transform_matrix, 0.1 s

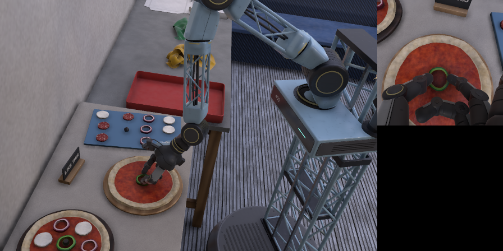R 672 11 52, 55 -13 -83, -24 -97 -1, 29, tips 0 -28 175, 30 128 154, 0 25 180, -30 -25 119. Camera 908 1061 1162, -26 -74 -62, -96 24 12
matrix: 0.801 -0.244 0.547 0.672 -0.207 -0.970 -0.131 0.011 0.562 -0.008 -0.827 0.052; gripper: 0.029; thumb: 0.000 -0.028 0.175; index: 0.030 0.128 0.154; middle: 0.000 0.025 0.180; ring: -0.030 -0.025 0.119

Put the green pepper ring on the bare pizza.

gripper: 0.035; thumb: 0.000 -0.029 0.177; index: 0.030 0.129 0.153; middle: 0.000 0.030 0.180
